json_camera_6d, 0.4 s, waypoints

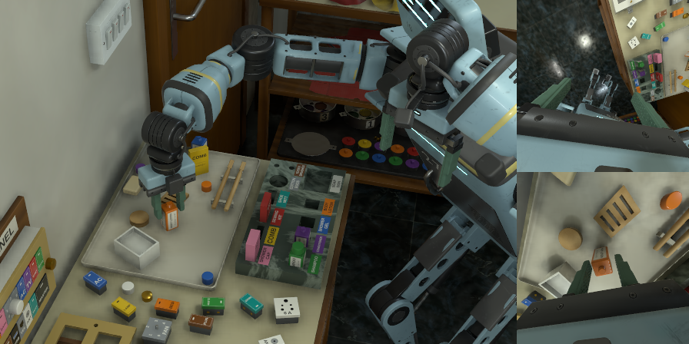R -193 79 1759, -2 77 64, 85 -32 41, 43. L 252 -20 1309, -3 76 65, -68 -49 55, 110. Base. Camera 1255, 3 -76 -64
{"right": {"position": [-0.193, 0.079, 1.759], "rotation": [-0.519, -0.559, 0.646, 0.854, -0.318, 0.411], "gripper": 0.043}, "left": {"position": [0.252, -0.020, 1.309], "rotation": [-0.734, 0.421, -0.533, -0.678, -0.493, 0.545], "gripper": 0.110}, "base": [0.000, 0.000, 0.000]}

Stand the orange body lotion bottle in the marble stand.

{"right": {"position": [-0.193, 0.080, 1.760], "rotation": [-0.519, -0.559, 0.646, 0.854, -0.318, 0.412], "gripper": 0.026}, "left": {"position": [0.252, -0.020, 1.309], "rotation": [-0.740, 0.416, -0.528, -0.672, -0.496, 0.550], "gripper": 0.110}, "base": [0.000, 0.000, 0.000]}
